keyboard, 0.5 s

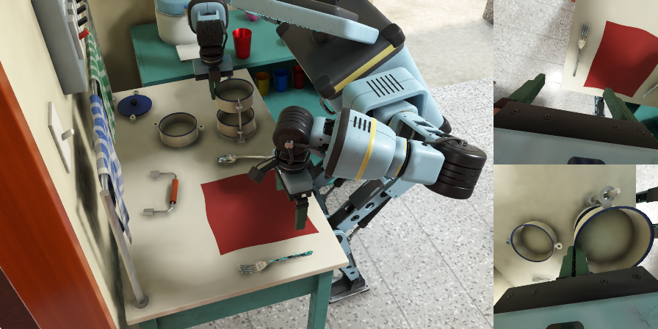R -123 877 1231, 0 100 0, 98 0 19, 3. L 69 801 712, 0 100 0, -28 0 96, 110. Base. Camera 1145, -2 69 72, 100 3 0

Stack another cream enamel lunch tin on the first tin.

R> f39 k1 x3
